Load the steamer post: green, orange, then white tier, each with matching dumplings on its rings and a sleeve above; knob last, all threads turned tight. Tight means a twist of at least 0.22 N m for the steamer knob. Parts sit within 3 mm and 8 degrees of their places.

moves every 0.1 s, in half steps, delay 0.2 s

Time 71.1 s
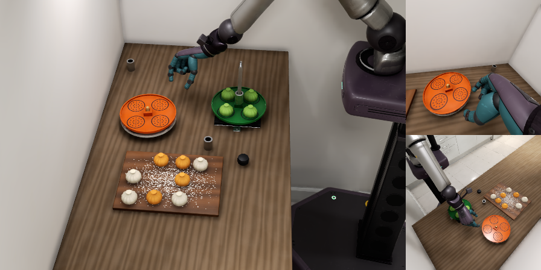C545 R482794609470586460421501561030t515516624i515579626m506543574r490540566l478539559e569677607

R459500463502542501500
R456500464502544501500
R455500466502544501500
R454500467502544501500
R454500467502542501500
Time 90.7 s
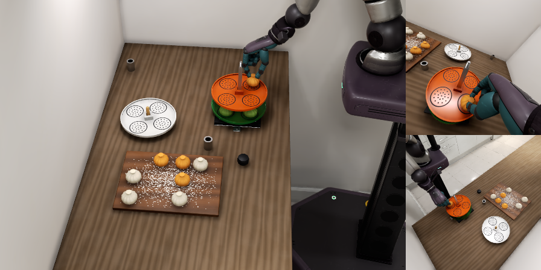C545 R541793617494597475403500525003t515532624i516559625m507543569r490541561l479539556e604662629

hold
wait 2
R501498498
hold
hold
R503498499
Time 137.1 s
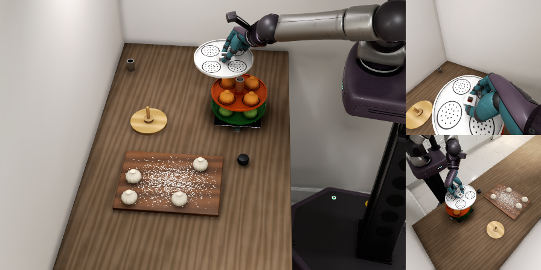C545 R520764605450586501503501600012t515526624i517564625m507545563r490543556l478542550e611683530

R534510506
hold
hold
hold
hold
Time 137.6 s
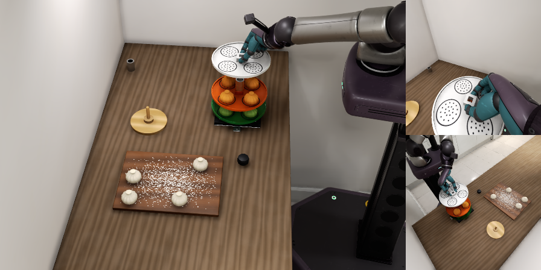C545 R531767607450587503507500600012t517526624i515564625m507545563r490543556l478542550e618683528

R502500504502498501500
R502504504504494500500
R502508504504492500500t501520494
R502510504504494500500
R502512504
R502512504
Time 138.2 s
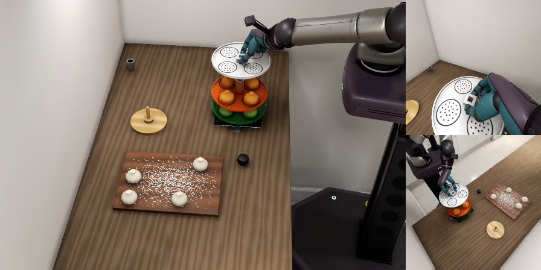C545 R531768608450587504504498600012t517526624i515564625m507545563r490543556l478542550e618684527

R502512504
R502510504
R502512501
R502512501
R502512501
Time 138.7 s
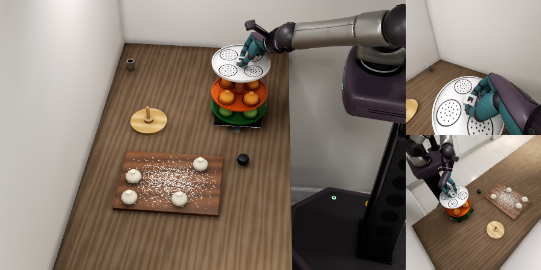C545 R531771608450586504503497600012t517526624i515564625m507545563r490543556l478542550e616685527

R503510502
hold
Rt500520494
hold
hold
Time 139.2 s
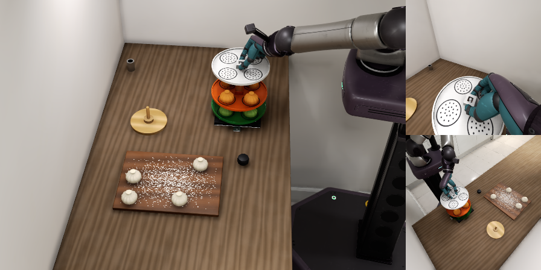C545 R531774608450586504503497600012t517526624i515564625m507545563r490543556l478542550e614686526

hold
R501504503
R501512503
R502526504
R502538504
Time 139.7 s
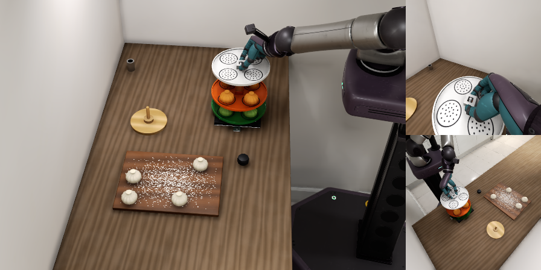C545 R531774608450586504503497600012t516526624i515563625m507545563r490543556l478542550e614686526

R503546502500502500500
R503546502
R503538502
R503526502
hold
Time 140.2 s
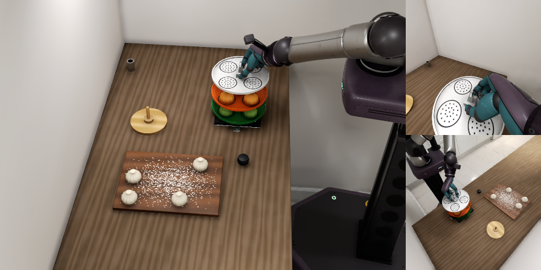C545 R531783608450586505504497600012t516526624i515563625m507545563r490543556l478542550e609691525

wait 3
R501500503t500517495i503483494
Rt500507498i501493498
Rt500499500i500501500
Rt500497500i500503500
Rt500496500i500505500
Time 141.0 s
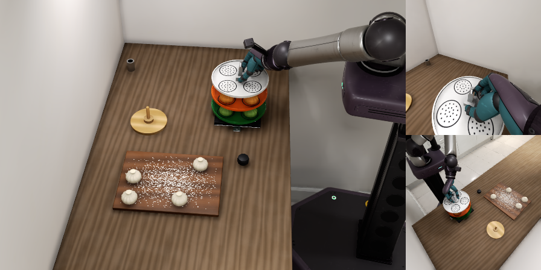C545 R531786608450586505504497600014t516525624i515564625m507545563r490543556l478542550e606692525

Rt499495500i500507500m500499504r500499504l500499503
Rm500498507
Rt498496500i500503500m499499509r500498507l501498506
R502498501l500499503
R507492500m500501504r500500503l501498503
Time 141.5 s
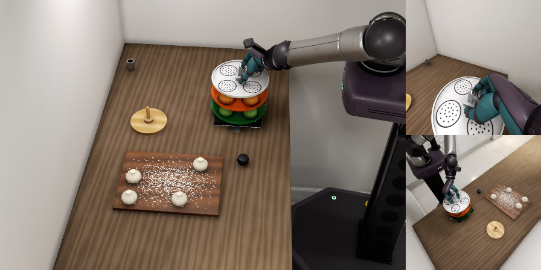C545 R531786608450586505504497600021t516521624i515572625m507543568r490542559l478541553e606692525

R513486498t498498501r500500502l501499503
R525478490500494496500t500502501m500500502r500500502
R540474477499488490500t501503500m500500501
R549472455499480483500t501503500r500500502l500500501
R550472434499476478500
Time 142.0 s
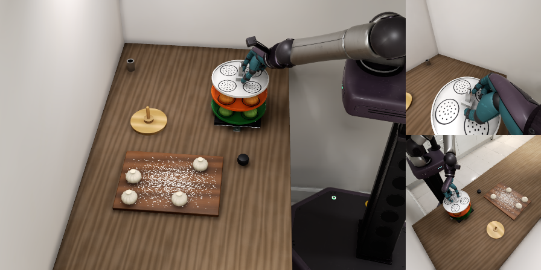C545 R534783607451587504502497600024t514519625i515572625m506543574r490541565l479539559e609691525

R535478416502472478500t500501500
R517488407502472478500
R489500399503470476500
R463510395504470474500
R443520397508468472500
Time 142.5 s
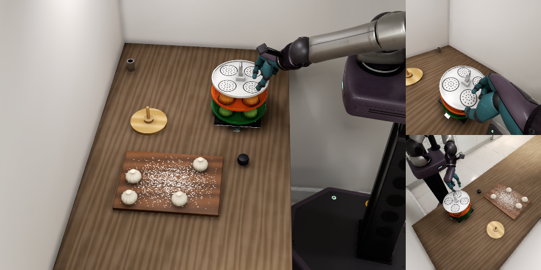C545 R542779590466594496482498598021t515521625i515572625m506543574r490541566l479539559e628683526

R429528401508468472500
R421536407509466473500
R417540414508466475500
R412544421510466476500
R410548424511466474500
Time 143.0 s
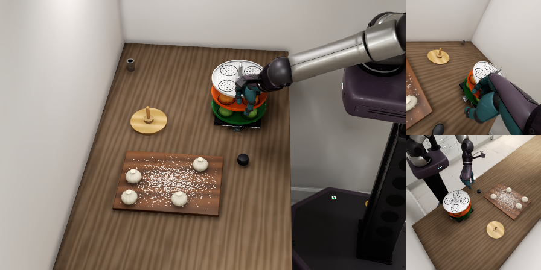C545 R528785567488599497458498591021t515522625i515572625m506543574r490541566l479539559e623686525

R410554429513466475500
R411558431515466476500
R416562437515468479500
R425562442516470482500
R444556457512478488500
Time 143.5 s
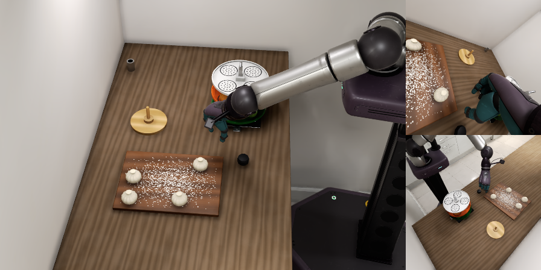C545 R509797550507599507436500577021t515522625i515572625m506543574r490541566l479539559e603697523

R466542472507486493500
R484524488
R496510495
hold
hold
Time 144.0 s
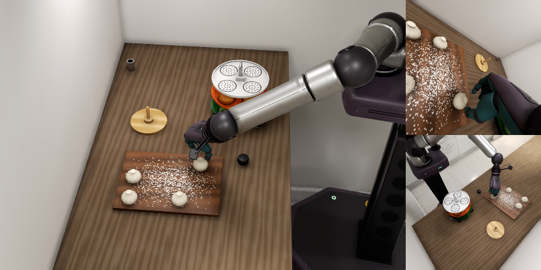C545 R499807543514598516426500568021t515522625i515572625m506543574r490541566l479539559e591710523

R502498501
Rt500504500i500496500
R502506501t500505500i500495500
R503518499t500505500i500495500
R503526499t500505500i500495500
R504528500t500505500i500495500
R503520502t500505500i500495500
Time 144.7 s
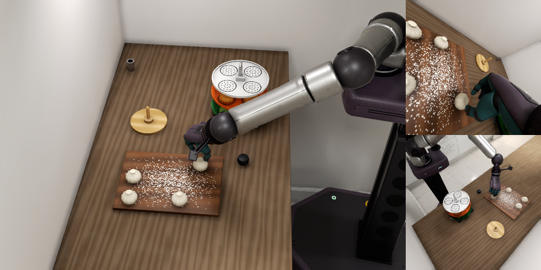C545 R499808543514598515426500568014t515526625i515568626m506543574r490541566l479539559e590712523

Rt500504500i500494500
R502502501t500505500i501494500
Rt500505500
Rt500501499
Rt500504498i500494498m500500498r500500498l500501499
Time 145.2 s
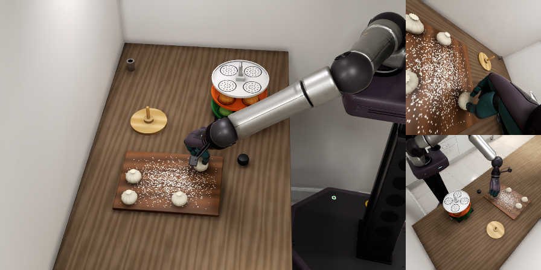C545 R499813543514598515426500568004t515532625i515561626m506543574r490541566l479539559e590715522

R503492502m500500497r500500497l500500498
R506482506t501506499i501494499m500500497l500500497
R515460521i501495499m500500497r500500497l500500497
R525442539m500500497
R538422556t500505499r500501498l500501499
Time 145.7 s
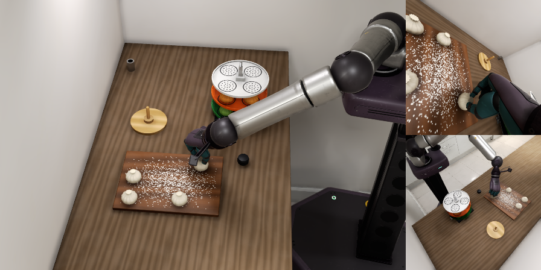C545 R499812543514598515426500568003t515533624i516559626m507543571r490541564l479539557e590714522

R551414566
R562412571500498500500
R570414573
R575418574
R579422574
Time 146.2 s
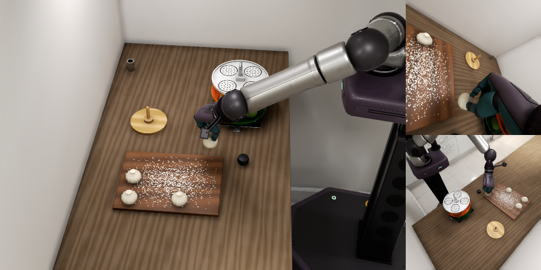C545 R507796554514598515426500567003t515533625i516559626m507544569r490542561l478540555e598697525

R583428574500498500500
R585432575502492501500
R588438579502486501500
R585444583501480498500
R579452593501478498500
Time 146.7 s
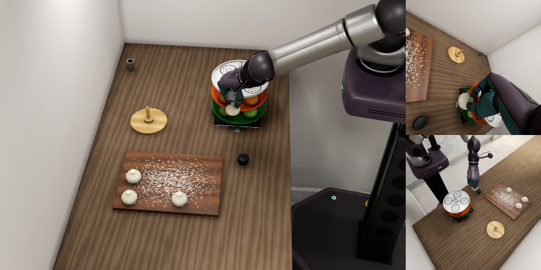C545 R525779571513598515424500566002t515533625i516559626m507544569r490542561l478540555e613678534

R568458603501476498500
R553470612500476500500
R537480619500476500500
R517496618500478500500
R500512610502478501500t501505498
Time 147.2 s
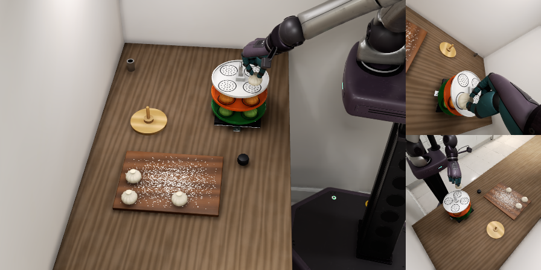C545 R541768592510598517414500552002t515534625i516559626m507544569r490542561l478540555e627662551

R491532588502482501500
R488548565502486501500
R492552540500492500500
R496546521500496500500
R499530509
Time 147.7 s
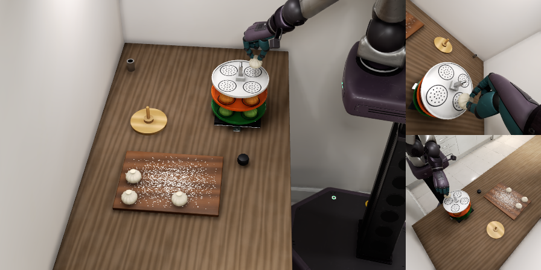C545 R541772614507598519407500538002t516534624i516559626m507544569r490542561l478540555e616656567

hold
hold
hold
R501504503
R501508503
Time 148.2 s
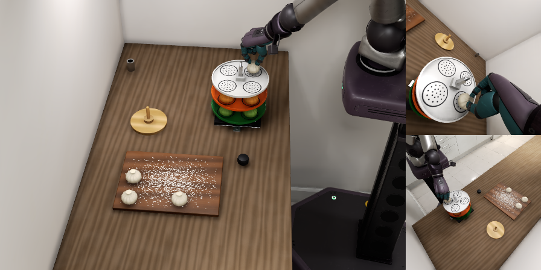C545 R540779616507598519407500536002t516534624i516559626m507544569r490542561l478540555e607658566

R501508503
hold
hold
hold
R503500502t501503500i500496499
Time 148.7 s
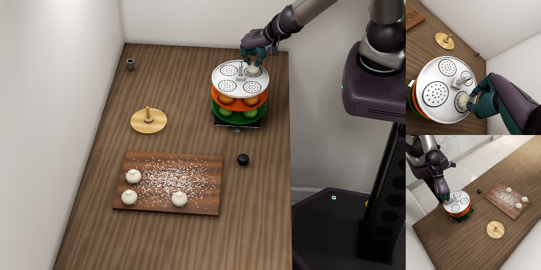C545 R540780616507598519407500536002t516534624i516559626m507544569r490542561l478540555e606659566

Rt500501500i500499500
Rt500499500i500501500
R502496501t500497500i500503500
R502484501t500495500i500505500
R500468500t499488500i499513500m500500502r500500502l500500502
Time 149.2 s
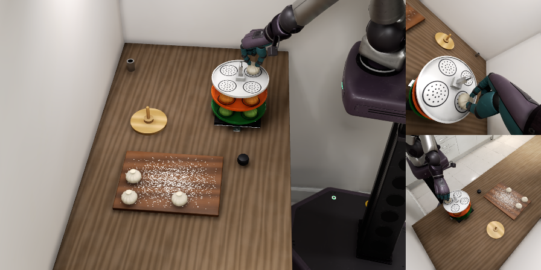C545 R540780616507598519407500536004t516533624i516560626m507544569r490542561l478540555e606659566

R493446493t499491500m500499503r500499503l501499502
R481430481i500507499m500500504l501499503
R469428462500498500500t500499500i500502499r500499503l500500502
R459438444500494500500m500500502l500500502
R449460422497482501500m500500502
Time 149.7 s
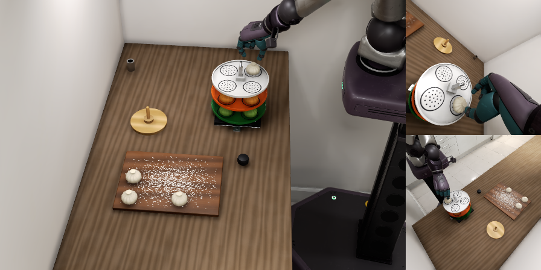C545 R538770614507598519407500536020t515522624i515572626m507543572r490541564l479539558e614656569

R443480405495470501500
R443502395493462503500
R445516391493458503500
R447528391493456500500
R452536391493456500500
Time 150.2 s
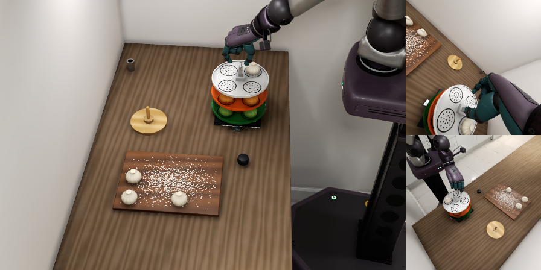C545 R526764594503598518402500518021t515522624i515572625m507543574r491540566l479539560e618654571

R454542392493456500500i500499500
R455548393491456499500
R454552395491456499500
R454552395491458499500
R454554395491458499500
